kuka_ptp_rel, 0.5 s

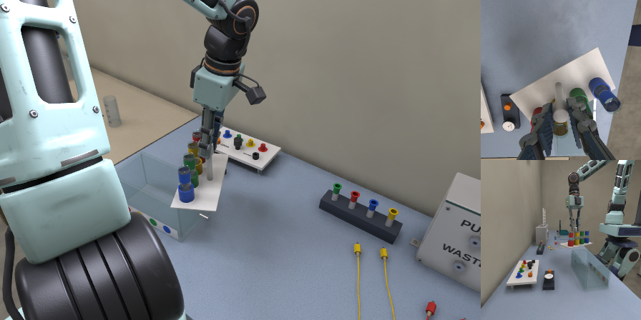R joints 108 -32 119 114 46 60 -119, 411 220 1009, -5 18 -98, -96 -28 0, 21. Torso joints 391. Base. Camera -39 -191 1443, 64 46 -62, 60 -80 2

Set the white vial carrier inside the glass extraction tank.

PTP_REL {A1 0.64, A2 -1.47, A3 5.46, A4 -6.75, A5 -3.23, A6 4.41, A7 -10.84}
GRIP(0.0)
